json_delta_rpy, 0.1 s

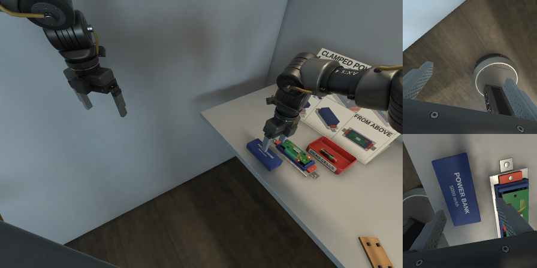R 630 -101 78, 0 0 -100, 74 -68 0, 78. L 463 418 247, 0 0 -100, 0 -100 0, 110. Camera 128 24 583, 67 20 -72, 28 -96 0

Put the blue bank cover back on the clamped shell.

{"right": {"position": {"x": -1.0, "y": 4.0, "z": -5.8}}}
